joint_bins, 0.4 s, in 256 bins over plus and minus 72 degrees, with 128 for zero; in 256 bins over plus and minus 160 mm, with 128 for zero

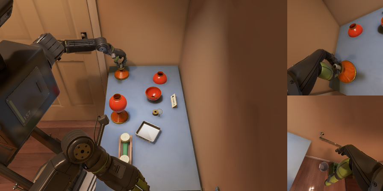R joints 77 41 -58 114 -125 99 -120, 497 -155 389, 0 0 -100, 100 0 0, 96, tips 15 -12 123, 21 106 124, 4 106 125, -13 107 122, -28 104 102. L joints -51 33 51 101 40 -49 26, 156 651 94, -1 1 -100, -62 -79 0, 12, tips 16 -34 124, 24 -61 125, 6 -61 124, -10 -43 56, -22 -41 51. Torso joints 436. Base. Camera 609 -373 1054, -18 63 -75, 96 29 1

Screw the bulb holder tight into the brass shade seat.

128 128 128 128 128 128 128 255 128 128 128 128 128 128 128 128 128 128 128 128 128 128 128 128 128 130 125 138 130 111 0 128 128 128 128 128 128 128 128 128 128 128 128 128 128 128 128 128 128 128
